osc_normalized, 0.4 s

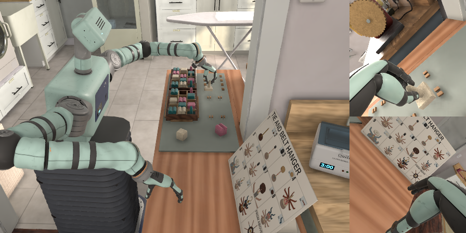R 416 -418 144, 0 0 -100, 100 0 0, 81, tips 13 -10 103, 18 89 104, 3 90 105. L 574 426 95, -3 -3 -100, -99 -12 3, 10, tips 13 -26 105, 18 -50 105, 4 -47 106. Base. Camera 516 -1000 849, -8 82 -57, 100 8 -3

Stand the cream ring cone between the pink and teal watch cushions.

[0.000, 0.000, 0.000, 0.000, 0.000, 0.000, -1.00, 0.000, 0.000, 0.000, 0.000, 0.000, 0.000, 0.000, 0.000, 0.000, -0.320, -0.414, 0.136, -0.068, 0.055, -0.060, 1.00, 0.007, -0.053, -0.018, -0.004, 0.035, -0.011, 0.000, 0.009, -0.008, 0.000, 0.000, 0.000]
